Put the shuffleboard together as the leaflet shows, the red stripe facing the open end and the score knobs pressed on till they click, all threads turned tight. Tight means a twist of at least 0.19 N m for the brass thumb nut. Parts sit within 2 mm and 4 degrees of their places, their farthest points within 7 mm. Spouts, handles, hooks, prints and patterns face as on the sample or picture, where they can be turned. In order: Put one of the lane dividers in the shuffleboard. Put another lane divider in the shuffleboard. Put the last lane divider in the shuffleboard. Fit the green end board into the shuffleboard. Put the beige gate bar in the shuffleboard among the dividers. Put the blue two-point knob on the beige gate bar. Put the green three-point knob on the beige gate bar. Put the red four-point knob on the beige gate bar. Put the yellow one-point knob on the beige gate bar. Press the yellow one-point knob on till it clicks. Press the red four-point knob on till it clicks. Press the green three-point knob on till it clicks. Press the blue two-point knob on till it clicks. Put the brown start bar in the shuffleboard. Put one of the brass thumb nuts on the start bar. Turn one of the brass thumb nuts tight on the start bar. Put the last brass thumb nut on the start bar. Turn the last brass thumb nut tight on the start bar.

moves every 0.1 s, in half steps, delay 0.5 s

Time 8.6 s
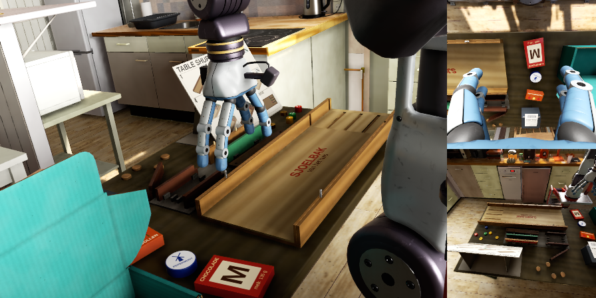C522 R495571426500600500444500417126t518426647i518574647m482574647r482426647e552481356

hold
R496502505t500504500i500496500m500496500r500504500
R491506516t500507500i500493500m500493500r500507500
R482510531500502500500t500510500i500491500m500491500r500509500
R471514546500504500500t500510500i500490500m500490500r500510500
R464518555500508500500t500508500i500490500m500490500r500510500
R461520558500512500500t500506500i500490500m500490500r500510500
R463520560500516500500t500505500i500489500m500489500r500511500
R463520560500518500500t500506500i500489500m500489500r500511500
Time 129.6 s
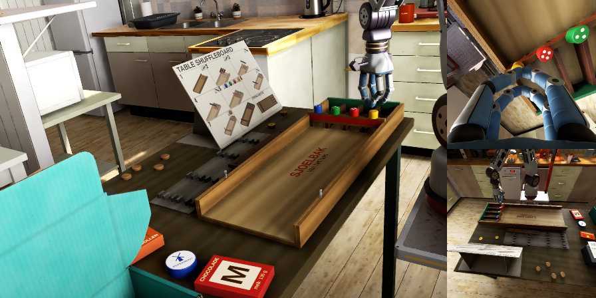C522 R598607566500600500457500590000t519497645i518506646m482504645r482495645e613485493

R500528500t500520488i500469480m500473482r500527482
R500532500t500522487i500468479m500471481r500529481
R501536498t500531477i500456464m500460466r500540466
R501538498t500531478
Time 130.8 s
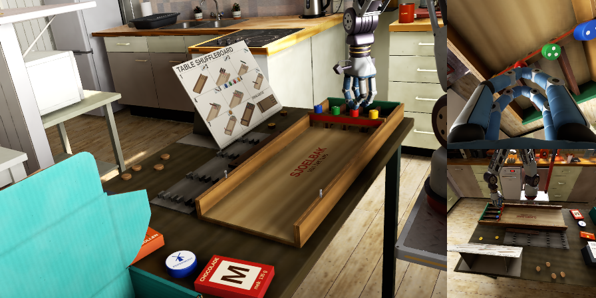C522 R589610573498600500457499590000t519496645i518505645m482504645r482495645e608488502

hold
Ri500455463
hold
R498496503t500526482i500461471m500465474r500535474
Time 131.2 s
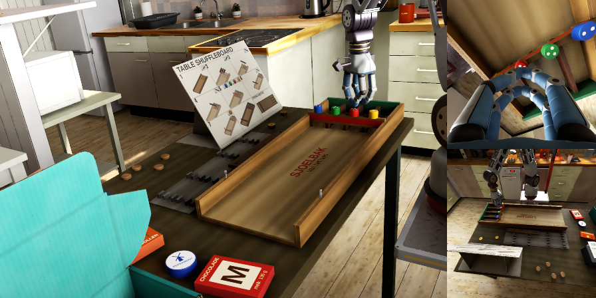C522 R589608573500600500457500590000t519497645i518506646m482504645r482495645e609488500

R488492509t500520487i500469480m500473482r500527482
R470490520t500514492i500478487m500482489r500518489
R447494538t500507496i500487494m500491495r500509495
R440502543t500500499i500497499m500501500r500499500
R453510532i500498499
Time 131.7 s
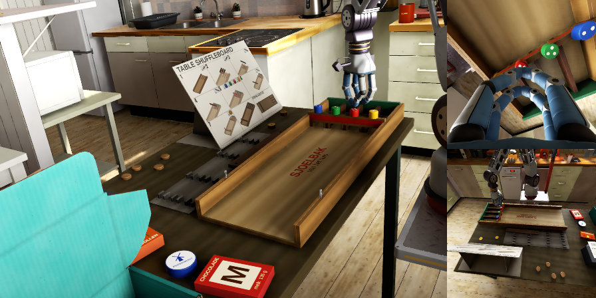C522 R589608573500600500457500590000t519497645i518506646m482504645r482495645e608488500

R475516516t500501499
R490520507
R498524503m500499499r500501499
R500526500
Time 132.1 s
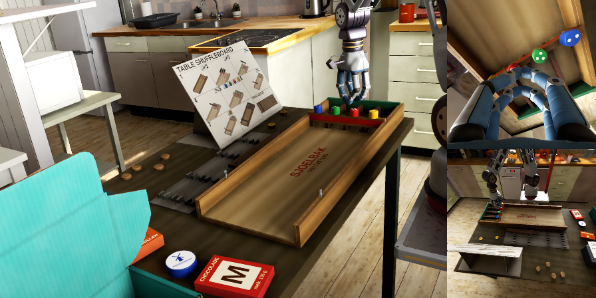C522 R584606576500600500457500590000t519495646i518506646m482505645r482495645e606489503

R501528498t500507497i500491496m500492496r500508496
R501536498t500520489i500474484m500475485r500525485
R500538500t500531480i500460469m500462470r500538471
Rt500532479i500458466m500460467r500540468
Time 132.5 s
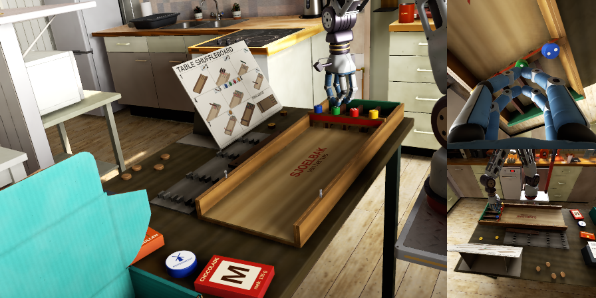C522 R577609581500600500457500590000t519493646i518506646m482507646r482493645e603492508

R499528502i500459467m500460468
R499514502t500532480
R498498503i500458467
R496486505t500495503i500503503m500503503r500497503
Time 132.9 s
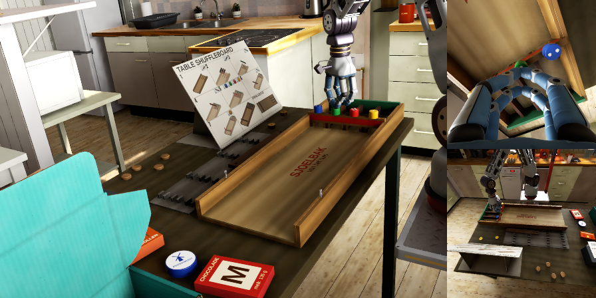C522 R577610581499600500457499590000t518494644i518505644m482505644r482495644e603492509

R487476510t500498502i500500502m500501503r500499503
R469474522t500501501i500498501m500499502r500500502
R450486533t500507497i500489495m500489495r500510495
R444500538t500521488i500470481m500470481r500529482
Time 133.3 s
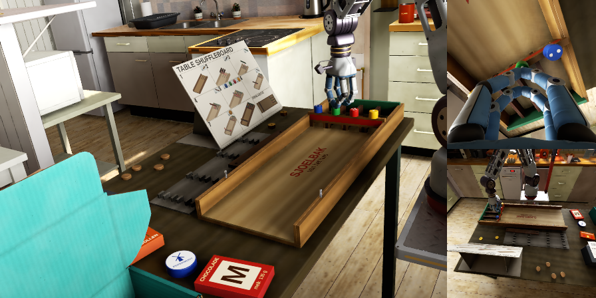C522 R577611581499600499457500590000t518495644i518504644m482505644r482496643e603492509

R453512532t500531479i500457465m500458466r500542467
R473522520t500532477i500456463m500457464r500543465
R488528509t500529479i500459466m500460467r500540468
R498528503t500522485i500466475m500467476r500532477
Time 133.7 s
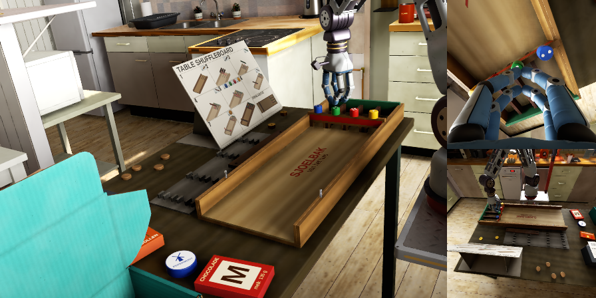C522 R574607583500600500457500590000t518493647i518507647m482507647r482493647e602492509

R500528500t500516489i500474483m500475483r500524484
R500534500t500524484i500465474m500465473r500534474
R500536500t500530479i500459466m500459464r500540465
R500536500m500459465r500541466
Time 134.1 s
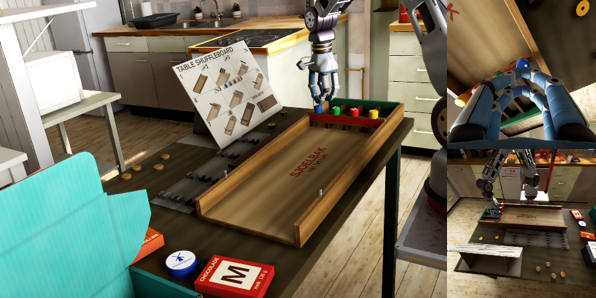C522 R565608589500600500457500590000t518496645i518505646m482505646r482496645e597497515

R500528500t500494503i500504503m500502502r500497502
R500514497t500497503i500501503m500500502r500499502
R500500497
R502488497t500500502i500500502r500503500
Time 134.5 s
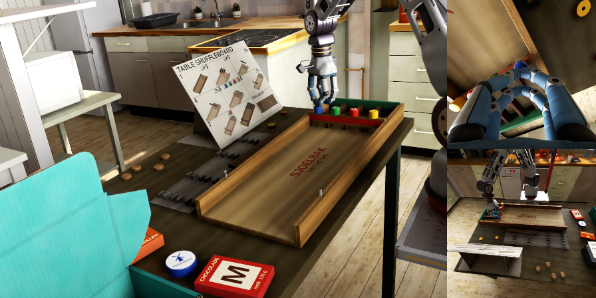C522 R565610590499600500457499590000t518494644i518504644m482505645r482496645e596497516

R501482498t500502501m500497499
Rt500504500
Rt500511495i500483492m500481491r500518491
Rt500523486i500466478m500465477r500535477
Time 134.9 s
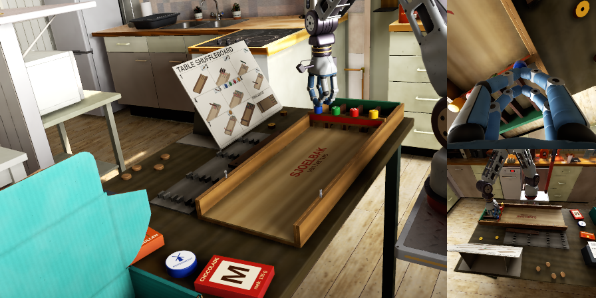C522 R565610590498600500457499590000t518493644i518504644m482507647r482493646e596497516

Rt501532476i500455461m500454460r500546460
R500498500t501531477i500456462m500455461r500545461
R497490498t500518487i500469477m500468476r500531476
R491482496t500488500i500505497m500504496r500495497
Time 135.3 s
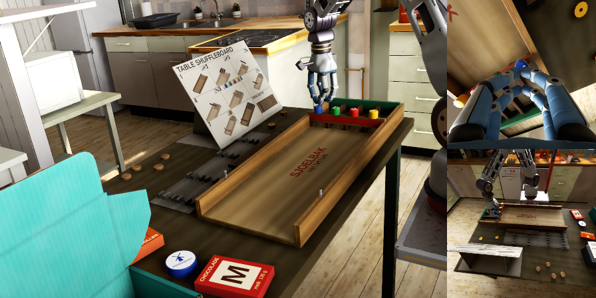C522 R565608589500600500457500590000t518493647i518506647m482507648r482494647e597496515

R476478485500498500500t500466502i500537501m500536500r500463501
R461480476500496500500t500468502i500543502m500541501r500459501
R446486465500492500500t500472501m500533502
R440494463500490500500t500487499r500485499
R439504462500486500500i500505500
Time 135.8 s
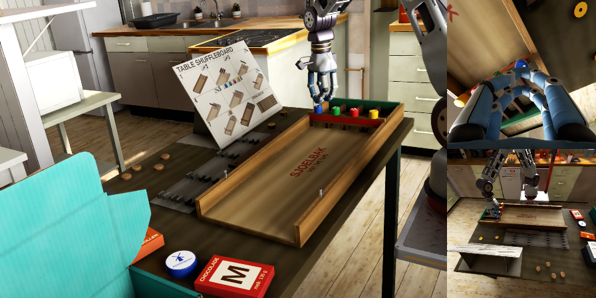C522 R565607589500600500457500590000t519495645i518504646m482505647r482496646e597496514

R440508463500486500500t500499500i500501500
R442510461500486500500m500500499
R442510461499486502500
R440510463499484502500t500501500i500499500m500499500r500501500
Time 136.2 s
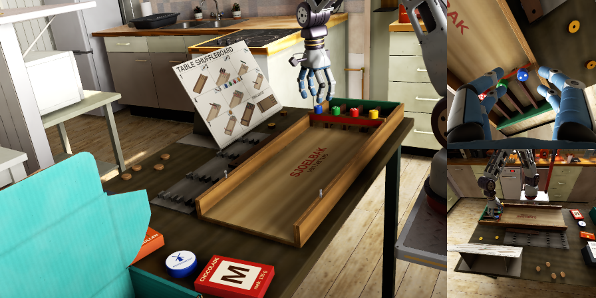C522 R558603585500600500455500589064t518460647i518540647m482541647r482460647e595495511

R440510463500484500500
R439508462500486500500
R442508461500486500500
R442510461499486502500
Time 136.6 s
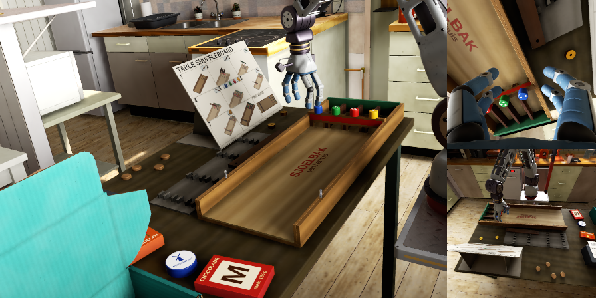C522 R544604576500600501446499584075t518455647i518545647m482545647r482455646e589495507

R442510461500484500500
R440510463500484500500
R440508463500486500500
R440508463499486502500
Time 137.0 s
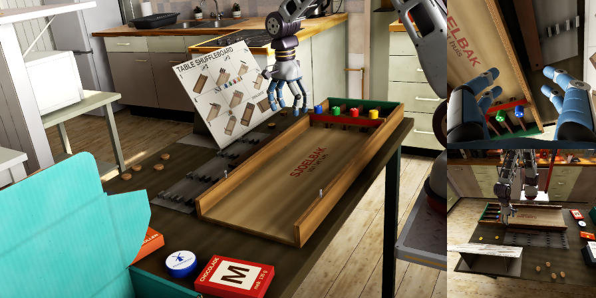C522 R534606569500600501438500578074t518455647i518545647m482545647r482455646e584495506

R440510463499486502500
R440512463500486500500
R440512463500486500500
R442516461500488500500
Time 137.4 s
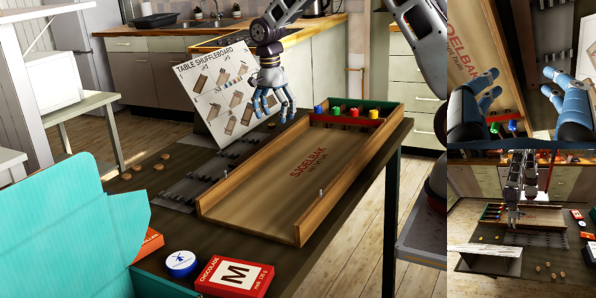C522 R522608562500600501430500571074t518455646i518545647m482544647r482456646e579497504

R446522465499492502500
R458526473
R472526481
R484522491500500500500
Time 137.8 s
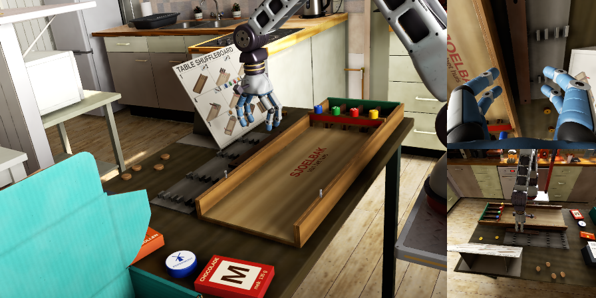C522 R510610554500600500423500564074t518455646i518545647m482544647r482456646e572499502

R494514498
R499508502
hold
hold
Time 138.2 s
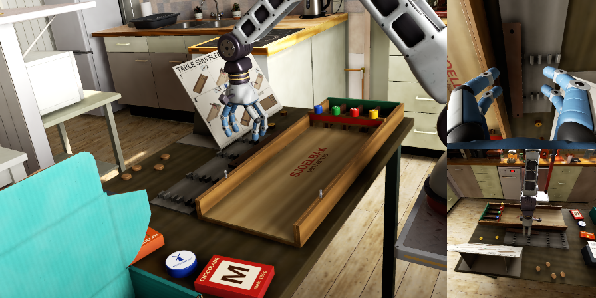C522 R499614547500600500420500560074t518455646i518545647m482544647r482456646e566502501

hold
hold
R507502508
R514506515
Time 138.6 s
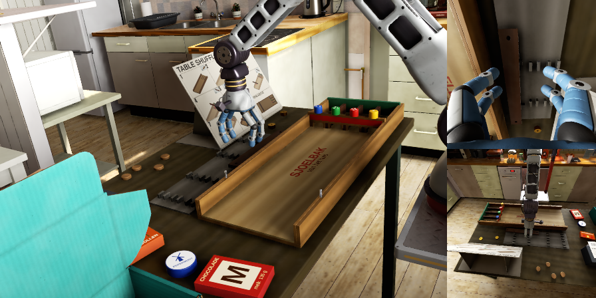C522 R497617546500600500420500560074t518455647i518545647m482544647r482456646e563504501

R525514526
R530520533
R529526534
R522528527
R514532515
R505532506
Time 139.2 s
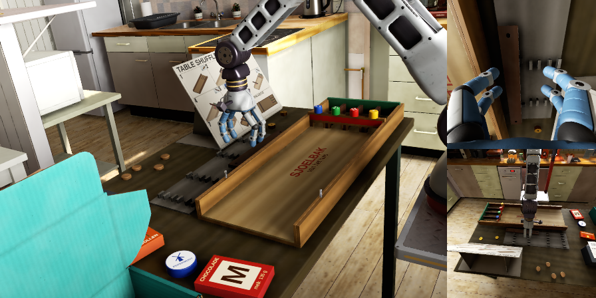C522 R498618547500600500420500560074t518455646i518545647m482544647r482456646e564504502

R500528500
R498520499
hold
hold
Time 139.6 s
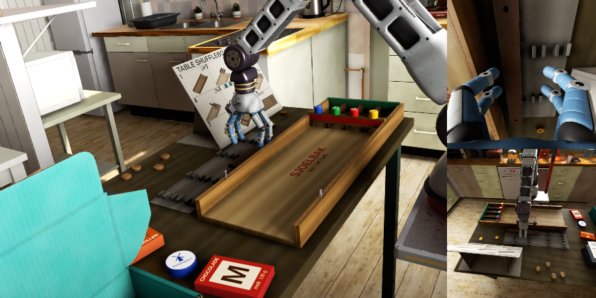C522 R504623554500600500420500560074t518455646i518545647m482544647r482456646e564506507

hold
hold
R501500498t500502500i500499500m500499500r500502500
Rt500505500i500495500m500495500r500505500
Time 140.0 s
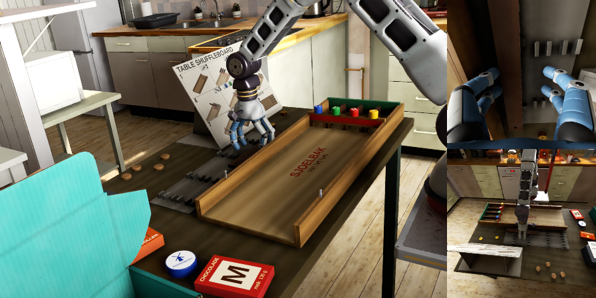C522 R504628554500600500420500560074t518455646i518545647m482544647r482456646e563508508

R503500500t500505500r500505500
R503500500t500505500i500495500m500495500r500505500
R504500498t500505500i500495500m500495500r500505500
R502500497t500505500i500495500m500495500r500505500
R502500497t500505500i500495500m500495500r500505500
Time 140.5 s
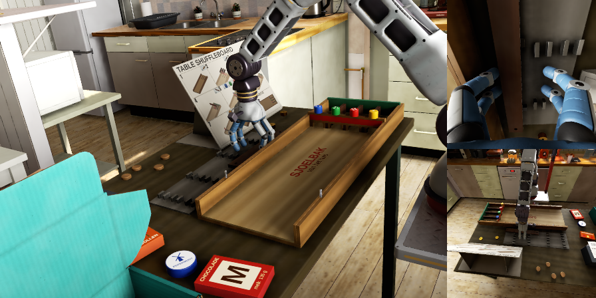C522 R504628554500600500420500560072t518456647i518544647m482544647r482456646e563508508

Rt500505500i500495500m500495500r500505500
R504500498t500505500i500495500m500495500r500505500
Rt500505500i500495500m500495500r500505500
R504498498t500505500i500495500m500495500r500505500
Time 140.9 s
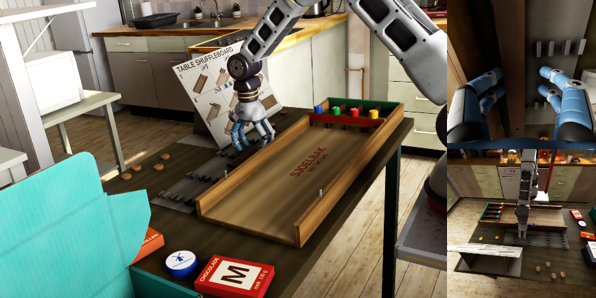C522 R505628554500600500420500560059t518463647i518538647m482538647r482462646e563507508

Rt500505500i500494500m500494500r500505500
R502500497t500505500i500494500m500494500r500505500
Rt500505500i500494500m500494500r500505500
R502500497t500505500i500494500m500494500r500505500
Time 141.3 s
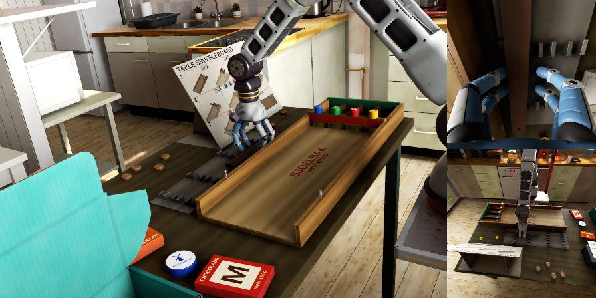C522 R506628553500600500420500560046t518470647i518532647m482531647r482469646e564507507

Rt500500499i500499500m500498500r500499500
Rt500505498i500491497m500492497r500507498
R500500500t500511496i500484494m500484494r500515495
R502488501t500515495i500479492m500480492r500521493
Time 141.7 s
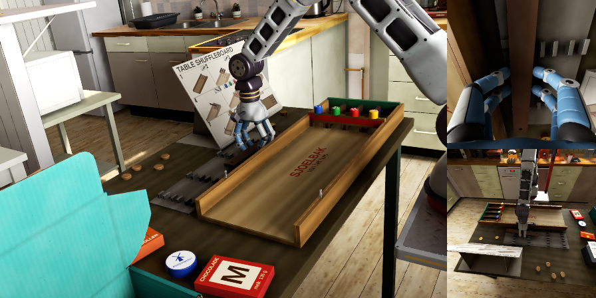C522 R506628553500600500420500560034t518476647i518526647m482525647r482474646e564507507

R500472500t500515495i500480493m500481493
R500444497500504500500
R500422490500512500500
R501406478500534500500
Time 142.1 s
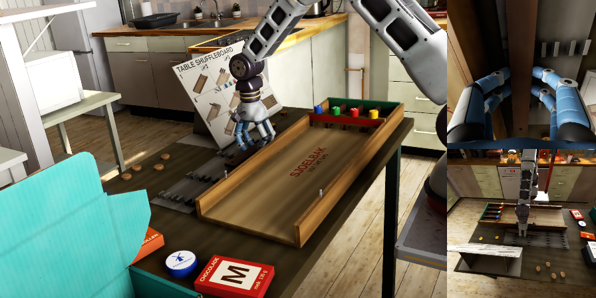C522 R506628553500600500420500560032t518476646i518524647m482523647r482475646e564506507

R499408462500554500500
R498424439500566500500
R498446416500572500500
R499472392500580497500
